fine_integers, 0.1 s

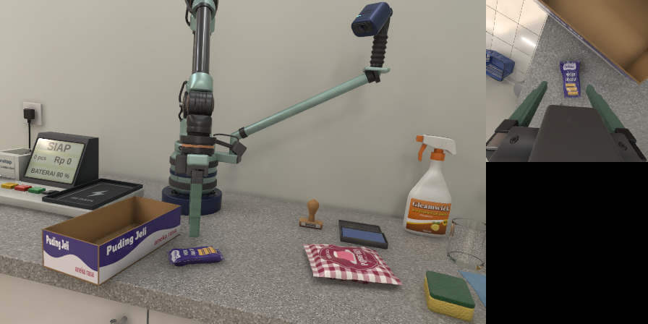R 315 130 78, 11 5 -99, -91 -39 -12, 80. Camera 901 355 326, -96 -22 -19, -24 97 8
31473,13030,7783,-25367,16702,-1058,8000

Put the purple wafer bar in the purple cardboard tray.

31396,13387,5387,-26315,15715,-863,8000
